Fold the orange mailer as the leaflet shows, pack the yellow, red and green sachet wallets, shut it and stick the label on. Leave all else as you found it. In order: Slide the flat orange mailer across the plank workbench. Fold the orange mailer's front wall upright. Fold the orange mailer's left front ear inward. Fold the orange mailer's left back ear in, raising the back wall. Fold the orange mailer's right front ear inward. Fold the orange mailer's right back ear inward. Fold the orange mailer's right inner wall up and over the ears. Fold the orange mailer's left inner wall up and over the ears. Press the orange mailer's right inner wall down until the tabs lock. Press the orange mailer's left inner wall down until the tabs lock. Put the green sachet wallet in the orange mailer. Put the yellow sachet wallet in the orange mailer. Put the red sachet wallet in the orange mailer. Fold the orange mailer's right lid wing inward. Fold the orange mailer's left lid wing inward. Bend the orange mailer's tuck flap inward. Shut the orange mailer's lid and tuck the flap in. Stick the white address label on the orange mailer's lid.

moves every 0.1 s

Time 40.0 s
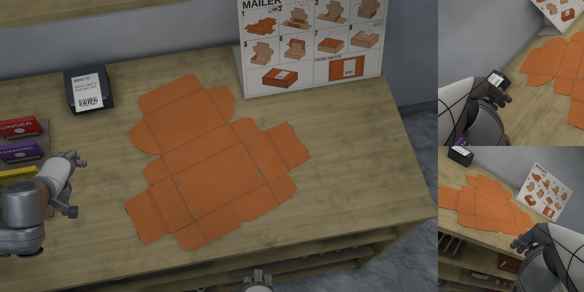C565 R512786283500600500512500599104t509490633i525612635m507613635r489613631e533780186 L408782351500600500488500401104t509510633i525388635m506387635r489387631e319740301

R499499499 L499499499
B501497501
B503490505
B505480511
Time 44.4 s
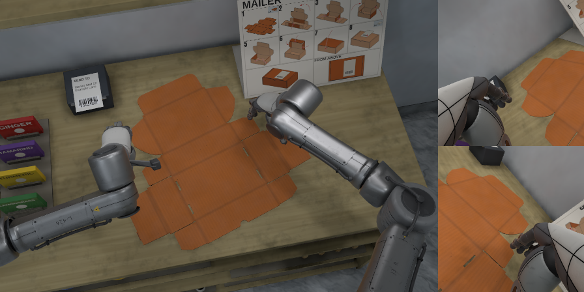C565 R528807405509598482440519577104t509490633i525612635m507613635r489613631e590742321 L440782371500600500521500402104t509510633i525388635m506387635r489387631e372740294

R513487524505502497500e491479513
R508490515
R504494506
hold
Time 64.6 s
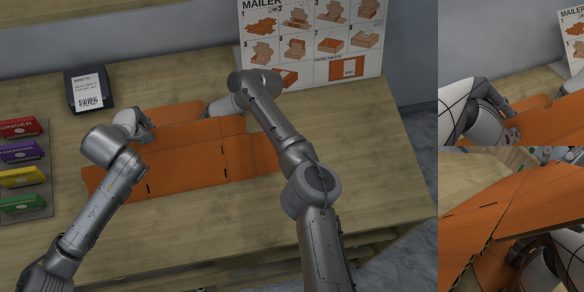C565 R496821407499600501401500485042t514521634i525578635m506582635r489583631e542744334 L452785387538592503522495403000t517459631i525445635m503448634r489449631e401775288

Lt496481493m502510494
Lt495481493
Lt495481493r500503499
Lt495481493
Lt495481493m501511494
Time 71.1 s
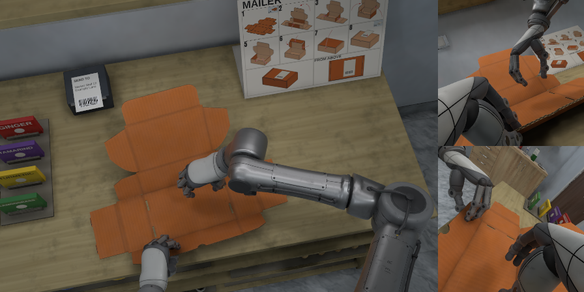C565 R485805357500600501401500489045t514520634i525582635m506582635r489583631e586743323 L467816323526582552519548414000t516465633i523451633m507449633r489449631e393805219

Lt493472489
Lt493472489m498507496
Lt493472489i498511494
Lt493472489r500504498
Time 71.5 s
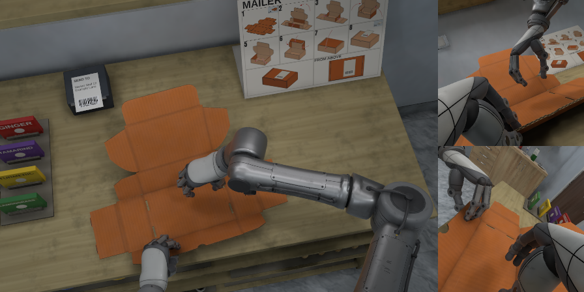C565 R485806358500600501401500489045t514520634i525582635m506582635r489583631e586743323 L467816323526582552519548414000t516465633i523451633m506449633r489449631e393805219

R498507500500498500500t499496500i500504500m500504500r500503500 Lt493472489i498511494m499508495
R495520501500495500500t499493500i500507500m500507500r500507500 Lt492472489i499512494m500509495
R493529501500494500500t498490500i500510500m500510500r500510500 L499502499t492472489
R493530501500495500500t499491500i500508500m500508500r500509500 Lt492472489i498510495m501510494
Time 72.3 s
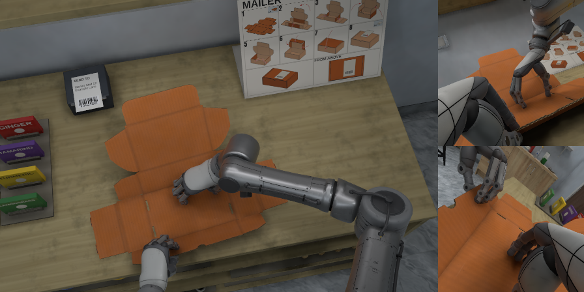C565 R482821359499600501402500480069t512508634i525593635m506593635r489594631e579752323 L467816323526582552519548414000t516465633i520451633m506449633r488449631e393805219

R500509499 Lt492472489m500507497
Rt500501500i500502500 Lt492473489r500503498
Lt492473489m499508496
Ri499503500 Lt493473489r500503499
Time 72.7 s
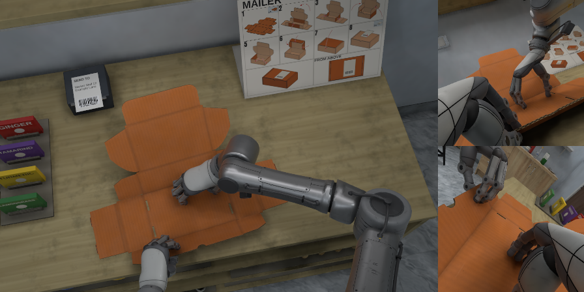C565 R481821358499600501402499480069t511507634i525592635m506593635r489594631e579752323 L466816323526582552519548414000t516465633i523451633m507449634r489448631e393805219

Rm500501501 Lt493473489
Rt500502501 L499499503496498498500t493473489m500509495r500503499
Ri499503501 L498496508492493497500t493473489m501510494
Rt500503501i499504501 L497495512488492497500t493472489i498512493
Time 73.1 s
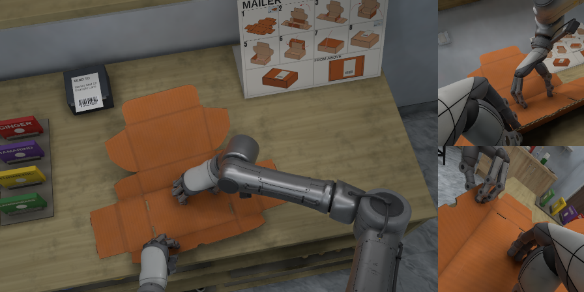C565 R481821358499600501402499480069t511507634i525592635m506593635r489594631e579752323 L466815324526583549524544413000t516465633i523452632m506449634r489448631e395806220

L496494515484495496500t493472489m499507496
L495496516482498495500t493471488i498510494m498505497
Ri500500499m500499500 L495497517482500494500t493471488i499510495e501495534
Rt500508500i500496500m500498500 L495499517483500495500t493471488m500506496e500494534
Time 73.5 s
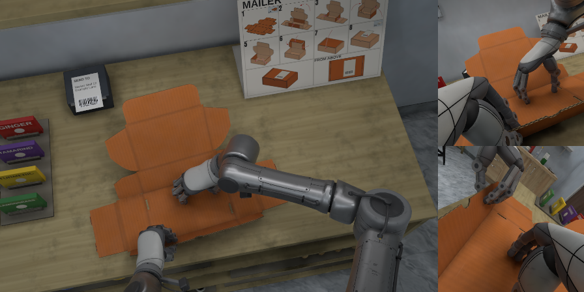C565 R482821359499600501402499480069t512508634i524593636m506593635r489594631e579752323 L464813328530591530530521407000t516466633i523453632m506451633r489449631e399806232

Rt500514499i500493499m500496499 L495501518483500495500t493471489m499505497e502494533
Rt501515499i500493500 L495504517483500495500t493472489i498511494e503494531
Rt501514499i500494500e499501500 L495506516483500496500t493472489m500506497e503493529
Rt500510499i500496500m500501500 L496509515482500496500t493472489e504492527
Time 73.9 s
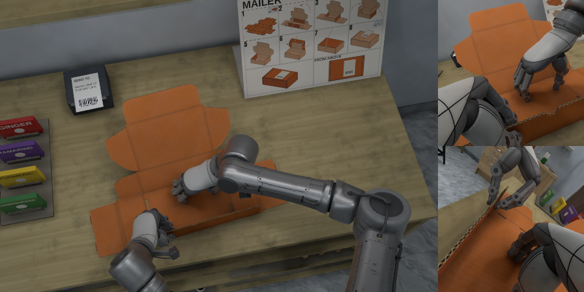C565 R481821359499600502402500480064t512511634i524592635m506590635r489594631e579752323 L463813334538592508530496405000t516465633i523452632m506451633r489450630e399803245

Rt500506500i500497501 L496511515482500496500t493472489i497513493
Rt500503500i500498500 L496514513483500495500t493472489m499503498
Rt500502500i500499500m500502500 L497515511483500495500t495473490m498502499r500503499
Rt500501500 L498517509483500496500t503471489i497511494m498504498
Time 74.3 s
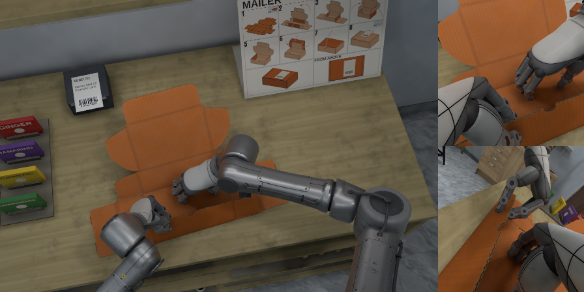C565 R481821359499600501402499480065t512511634i524592635m506591635r489594631e579751323 L461815339545588485529470409000t516464632i524450633m507450633r489451630e401799255

Rt500500501i500500501m500502501 L499518508483500496500t503472489i497513493m499505497
L500516504487501497500t502473489m500506496
R502509499 Lt503473489i495513493m500505497
Rt500499500i501501500 L501510499498500500500t503473489i497514493
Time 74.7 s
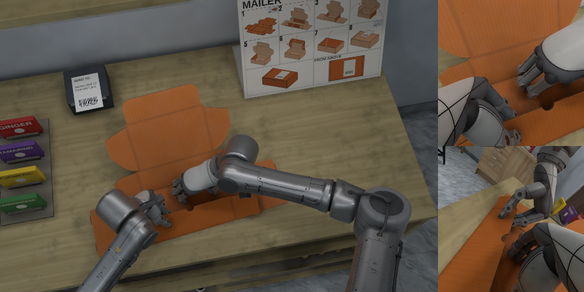C565 R481821359499600502402499480065t512511634i524592636m506592635r489594631e579751323 L460818341549582470526453416000t517463632i524449634m507450633r489451630e403797261

Lt503473489
L501509498500500501500t503473489
L501509498t503473489
Lt503473489
Lt503473489
Lt503473489
Lt503473489
Lt503473489
Lt503473489
Lt503473489
Lt503473489
Lt503473489
Lt503473489
Lt503473489
Lt503473489
Lt503473489
Lt503473489
Lt503473489
Lt503473489
Lt503473489
Lt503473489
Lt503473489
Lt503473489
Lt503473489
Lt503473489
Lt503473489
Lt503473489
Lt503473489
Lt503473489
Lt503473489
Lt503473489
Lt503473489
Lt503473489
Lt503473489
Lt503473489
Lt503473489
Lt503473489
Lt503473489
Lt503473489
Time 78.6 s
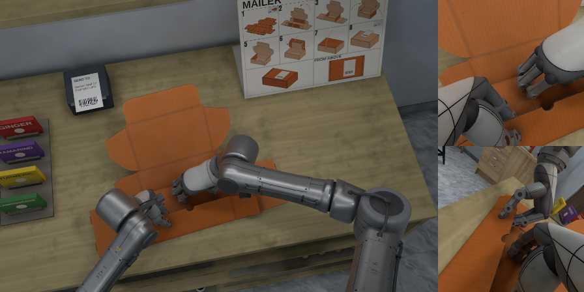C565 R481821359499600502402499480065t512510634i524592635m506592635r489594631e579751323 L461818341549581469526452416000t517463632i522449634m506450633r489451630e403797262

L502507496503500502500t503473489
L503502493510500504500t503473489
L504499490514500505500t503473489
L504497487516500505500t502474489
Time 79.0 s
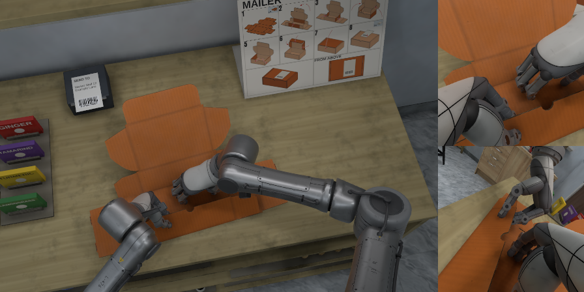C565 R481821359499600501402499480065t512510634i524592635m506592635r489594631e579751323 L461817340546586479528464411000t517461632i522447634m507449634r489450631e402798257

L505496486516500506500t502475490i498516492m499507496
L505496485516500506500t502475490r500504498
L506497485516501505500t502475490e494508476
L506498485516501505500t502475490e494507475
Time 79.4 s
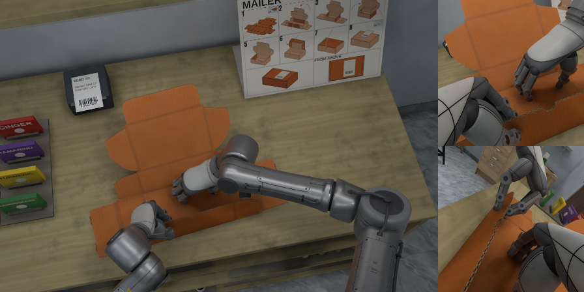C565 R481821359499600501402499480065t512510634i524592635m506593635r489594631e579751323 L462814336540592498530485406000t517461632i525448634m506448634r488449631e400802248

L506500485516500505500t502475489r501505497e496507474
L506501485516500505500t502474489
L505501488513500504500t503474489i496514493
L503502493t503474489
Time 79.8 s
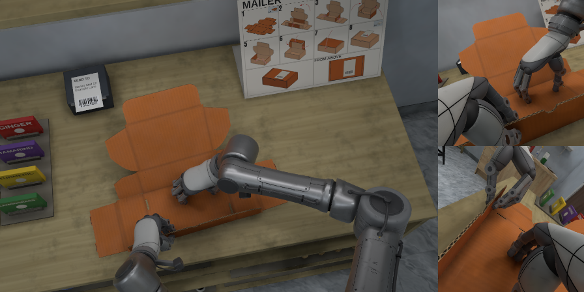C565 R481821359499600501402499480065t512510634i524592635m506592635r489594631e579751323 L463813331532592521530511405000t517462632i524449634m506448634r489448631e399804238

Lt503474489
Lt503473489i498513493
Lt503473489
Lt501486495i499507497m500504498r500503499
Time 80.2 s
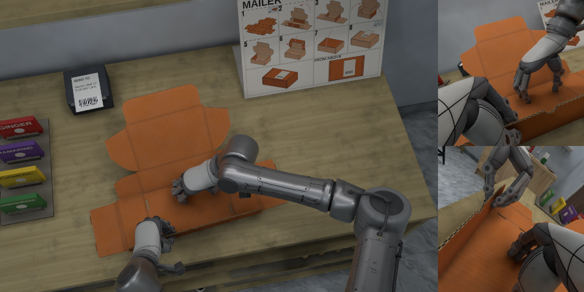C565 R481821359499600501402499480065t512510634i524592635m506592635r489594631e579751323 L464813331532592522530512405000t517463633i526450634m506449634r489448631e399805237

Lt500499500i497500500m500500501r500499500
Lt500500499i497499500m500499500
Li499499500m500499500r500499500
Lt500500499i500499500m500499500r500499500
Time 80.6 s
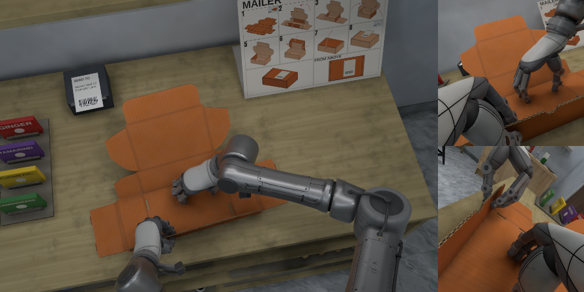C565 R481821359499600501402499480065t512510634i524592635m506592635r489594631e579751323 L464813331532592522530512405001t516465632i523448634m506447634r489447631e399805237

Li500498500m500498500r500498500
Lt499504500i499494500m500494500r500495500
Lt498509501i499485501m500487500r500489500
Lt498512502i501484501m500488500r500485500
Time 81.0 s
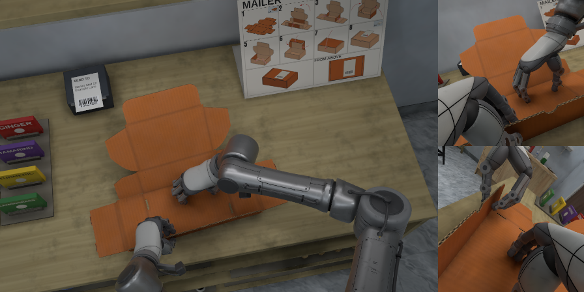C565 R481821359499600501402499480065t512510634i524592635m506592635r489594631e579751323 L464813331532592522530512405007t516467632i523444634m506443634r489443631e399805237

Lt498512501i502483501m500486500r500483500
Lt498510501i502486501m500485501r500483500
L500500500t498510500i501487500m500484501r500486500
Lt498511500i501488500m500486501r500488500
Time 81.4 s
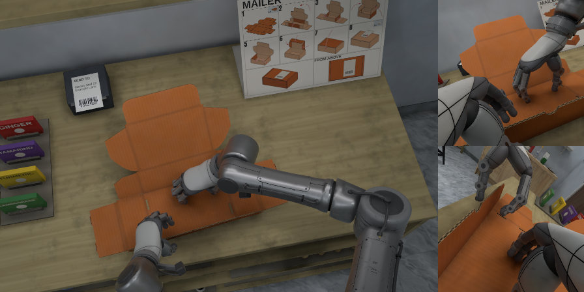C565 R481821359499600501402499480065t512510634i524592635m506592635r489594631e579751323 L464813331532592522530512405042t513481634i524423635m506424635r489422631e399805237

Lt498511500i500489500m500488500r500489500
Lt498510500i500490500m500490500r500490500
Lt499505500
Lt500501500
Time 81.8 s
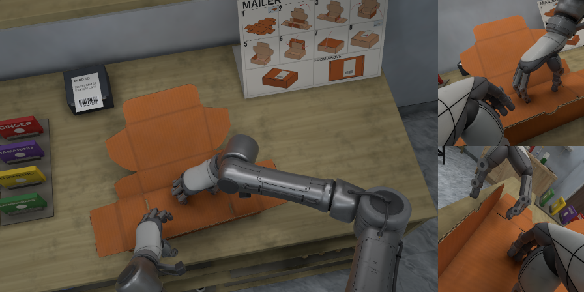C565 R481821359499600501402499480065t512510634i524592635m506592635r489594631e579751323 L464813331532592522530512405071t511495634i525408635m506408635r489407631e399805237

Lt500499500
Lt500498500
Lt500497500
L499494500
L497484499
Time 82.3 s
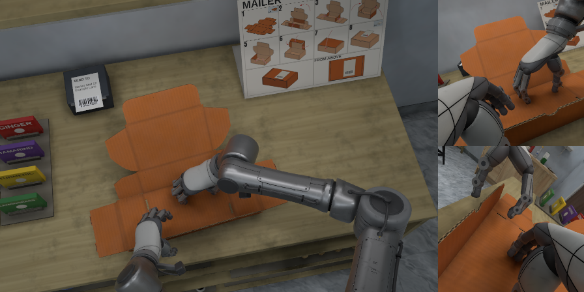C565 R481821359499600501402499480065t512510634i524592635m506592635r489594631e579751323 L464812331532592522530512405069t512492634i525407635m506407635r489407631e399805237

L492474494500501499500
L485465488501503497500e484494503
L478473477501506494500e471494484
L473493464502509491500e459493453
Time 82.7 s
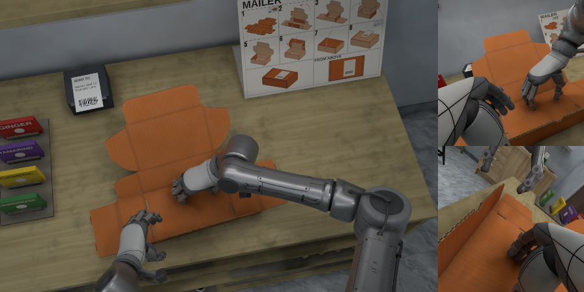C565 R481821359499600501402499480065t512510634i524592635m506593635r489594631e579751323 L458801325537590521527512404068t512492634i525407635m506407635r489407631e393803236

L472509454503511488500e451487428
L472514451503512487500
L478511461502509489500
L489506480
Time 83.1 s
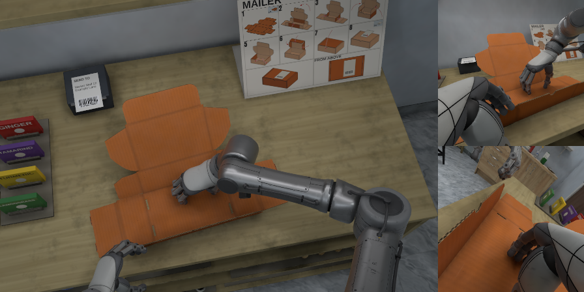C565 R481821359499600502402499480065t512510634i524591635m506592635r489594631e579751323 L448804306555582518514512402068t512492634i525407635m506407635r489407631e374796207

L498502495500501498500
hold
L500501501
hold
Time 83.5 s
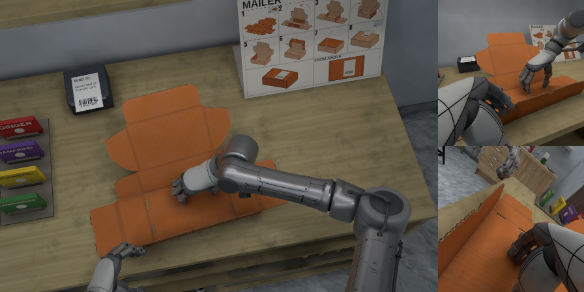C565 R481821359499600501402499480065t512510634i524592635m506592635r489594631e579751323 L447805306555581518513512402068t512492634i525407635m506407635r489407631e373795204

L499507498501501500500
L497518495
L496527495501501500500
L497528497
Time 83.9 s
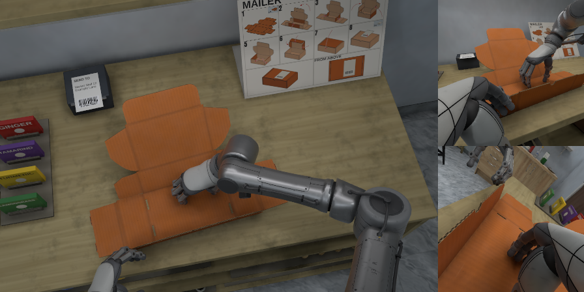C565 R481821359499600501402499480065t512510634i524592635m506592635r489594631e579751323 L446811305556581518512513402068t512492634i525407635m506407635r489407631e373794199

L496521501
L491509507
L488500512
L488497515
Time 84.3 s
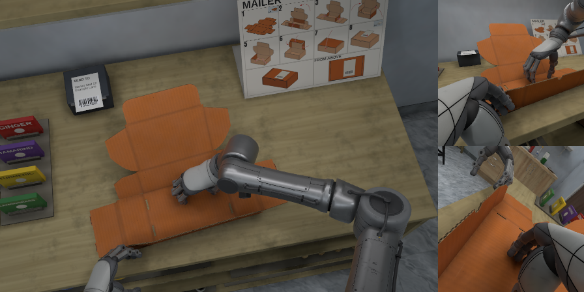C565 R481821359499600501402499480065t512510634i524591635m506592635r489594631e579751323 L442816308556581518512513402068t512492634i525407635m506407635r489407631e372793199

L491496517
L494495519499500500500
L497495520497499500500m501499500e492497526
L500496521496498500500
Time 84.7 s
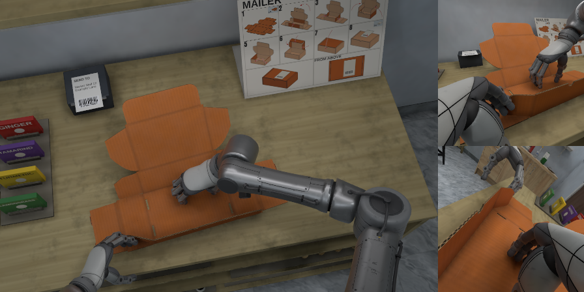C565 R481821359499600501402499480065t512510634i524591635m506592635r489594631e579751323 L440815316556581516513511401068t512492634i525407635m507407635r489407631e368792208

L504497520497496500500m501498500
L508498518499495500500m500499500
L511499516500495500500
L514498515500495500500i501497500
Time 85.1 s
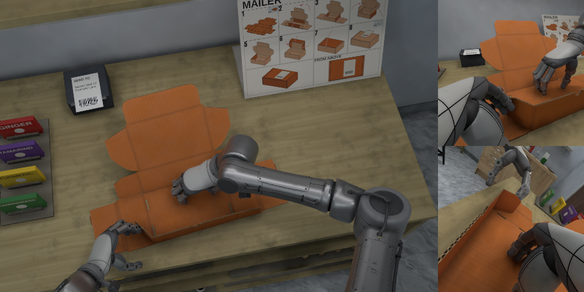C565 R481821359499600501402499480065t512510634i524591635m506592635r489594631e579751323 L443814323555581518519509402068t512491634i524409635m507406635r489407631e373795216

L516499513500495501500
L518499510500495501500
L515499507500496500500
L508500503i500498500
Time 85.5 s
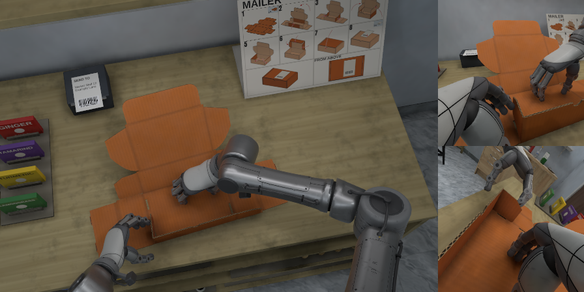C565 R481821359499600501402499480065t512510634i524592635m506592635r489594631e579751323 L449814327554582521526508404069t512491634i525406635m507406635r489407631e383801220

hold
hold
hold
L506500502t501497500i500504500m500504500r500503500
L510500504t501495500i500506500m500505500r500505500
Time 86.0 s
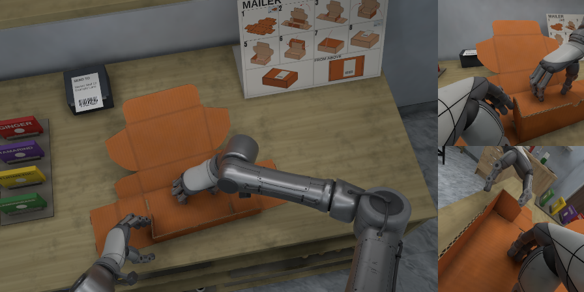C565 R481821359499600501402499480065t512510634i524592635m506592635r489594631e579751323 L450814327554582521526509404069t512491634i525406635m507406635r489407631e384801221

L512500504m500505500
L511500503t501496500i500505500m500505500r499505500
L510500502t501496500i500505500m500505500r499505500
L509500501499500500500t501496500i500505500m500505500r500505500
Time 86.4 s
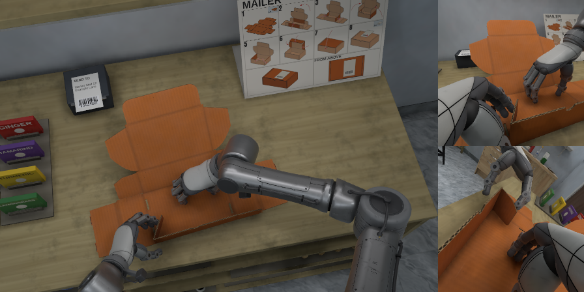C565 R481821359499600501402499480065t512510634i524592635m506592635r489594631e579751323 L455814329554582521526509404055t513485634i524413635m507414635r488414631e388803223

L508500500t501496500i501500500m500505500r500505500e503501506
L507500500t501496500m500505500r500505500
L505500500t501496500m500505500r500505500
L504500500t501496500i500499500m500505500r500505500
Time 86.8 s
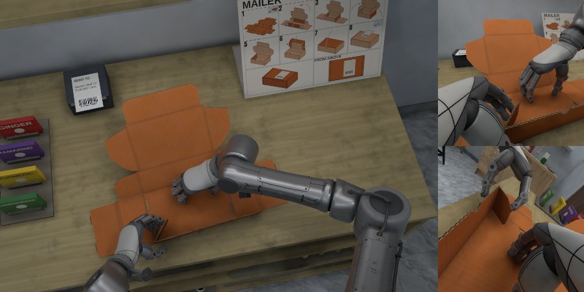C565 R481821359499600501402499480065t512510634i524592635m506592635r489594631e579751323 L458814329554582521526508404047t514480634i525414635m507420635r488420631e389804225

L504500500t501496500m500505500r500505500
L504500501t501496500m500505500r500505500
L503500501m500505500r500505500
L502500501499500500500t501497500m499500500r500505500
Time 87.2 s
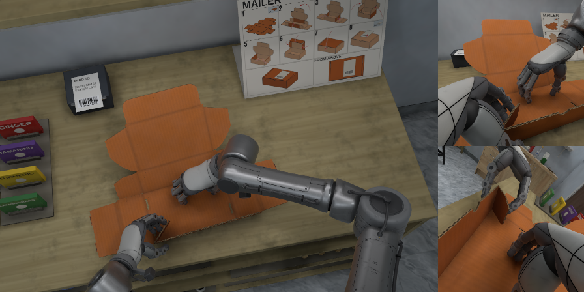C565 R481821359499600501402499480065t512510634i524592635m506592635r489594631e579751323 L459814329554582521526508404041t514476634i525413635m507426635r489426631e391804225

L502500501t501497500m500499500r500505500
Lt500497500r500505500
L501500501t500497500r500505500
L501500502t500497500r500505500
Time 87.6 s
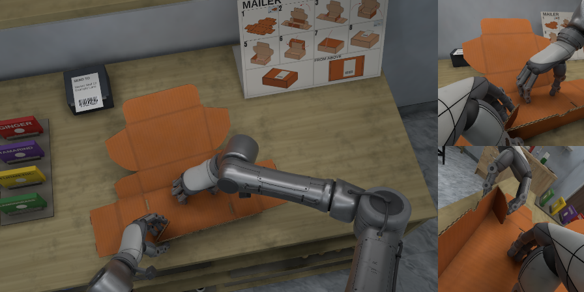C565 R481821359499600501402499480065t512510634i524592635m506592635r489594631e579751323 L460814329554582520526507404037t515472634i525413635m507425635r489433631e391804226

Lt500497500r500505500
L500500502t500497500r500505500
Lt500500501r500506500
Lt500492498i500505500m500503499r500487500
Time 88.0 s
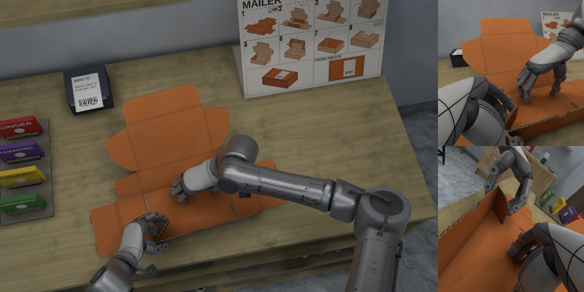C565 R481821359499600501402499480065t512510634i524592635m506592635r489594631e579751323 L460814330554582520526507404036t515471634i525413635m507425635r489440632e391804227

Lt501485496i499509500m500505499
Lt501486496
Lt500488496i500507499m500503499
Lt500489497i500508499m500505499
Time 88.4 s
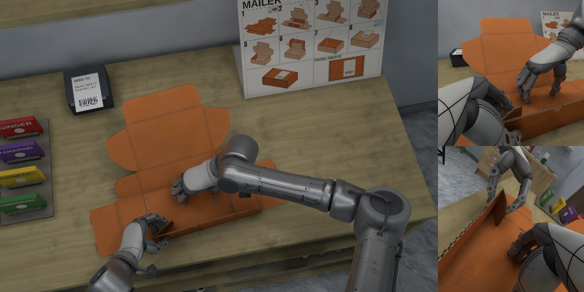C565 R481821359499600501402499480065t512510634i524592635m506592635r489594631e579751323 L460814330554582520526507404021t517462632i524420635m507429635r489425632e391804227

Lt499491498r500503500
Lt499494499i500504500r500504500
Lt498492498i500503500m500503500r500504500
Lt499489496i500504499m500504499
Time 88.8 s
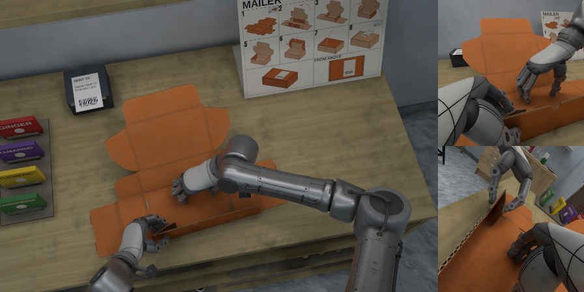C565 R481821359499600501402499480065t512510634i524592635m506592635r489594631e579751323 L460814330554582520526507404012t517458632i524426635m507433634r489429632e391804227

Lt499486495i500506498m500504499
Lt498488495m500504498
Lt498489496i500505499m500507498r500503500
Lt497488495i499506498m499508497
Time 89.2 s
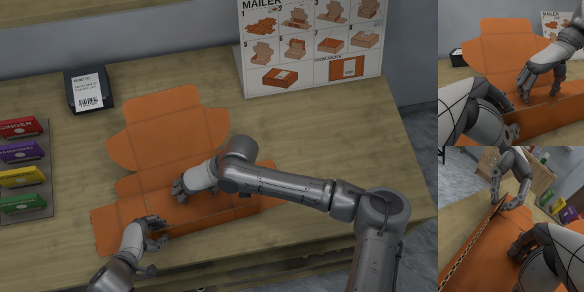C565 R481821359499600501402499480065t512510634i524592635m506592635r489594631e579751323 L460814330554582520526507404003t518453631i525431633m507436634r489430632e391804227

Lt498490496i499505499m499506498r500502500
Lt499496498i500501499m500501499r500499500
Lt500500499i500499500m501499500r500497500
Lt500501500i500498500m501498500r500497500
Lm500498500r500497500
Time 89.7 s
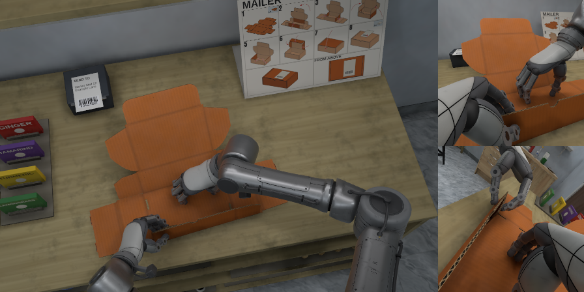C565 R481821359499600501402499480065t512510634i524592635m506592635r489594631e579751323 L460814330554582520526507404006t518455631i524430633m507435634r489429632e391804227

Lt500501500i500498500m500498500r500498500
Lt500502500i501496501m500497500r500496500
Lt498511501i501490501m500492500r500494500
Lt496521502i501484502m500488501r500491500
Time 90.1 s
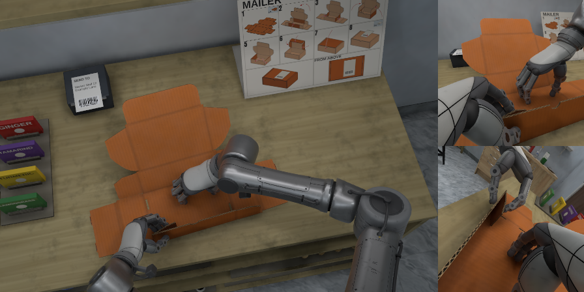C565 R481821359499600501402499480065t512510634i524592635m506592635r489594631e579751323 L460814330554582520526507404016t517460632i525424634m507431634r489425632e391804227

L500500500t495528501i500480500m500486501r500490500
Lt496522501i500483500m500487501r500490500
Lt498513501m500488501r500490500
Lt499507501i500494501m500490501r500491500
